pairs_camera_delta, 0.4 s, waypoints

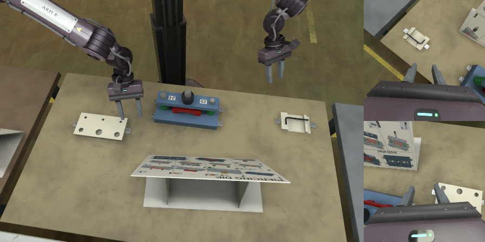R -179 -22 858, 7 84 54, -99 12 -6, 51. L 357 -168 931, 22 80 55, -90 39 -20, 40. Base. Camera 902, -1 -47 -89

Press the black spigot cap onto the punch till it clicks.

done
